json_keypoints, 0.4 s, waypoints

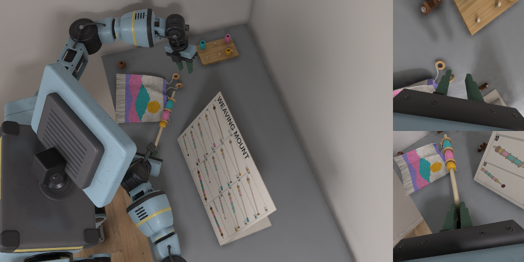R 401 168 49, 32 63 -70, 89 -45 1, 10. L 575 487 79, 15 -18 -97, 76 -61 23, 33. Base. Camera 407 -418 1440, 11 42 -90, 98 -18 3
{"right": {"points": [362.1, 92.5, 133.0, 387.9, 175.0, 48.5, 414.2, 161.7, 48.7]}, "left": {"points": [556.2, 509.0, 195.9, 594.9, 471.0, 85.5, 554.5, 503.8, 73.1]}, "base": [0.0, 0.0, 0.000]}

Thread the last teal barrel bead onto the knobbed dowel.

{"right": {"points": [362.2, 92.2, 132.6, 392.3, 172.7, 48.2, 410.1, 163.7, 48.3]}, "left": {"points": [569.4, 517.2, 190.3, 623.8, 511.7, 80.2, 584.3, 546.8, 72.0]}, "base": [0.2, -0.1, 0.000]}
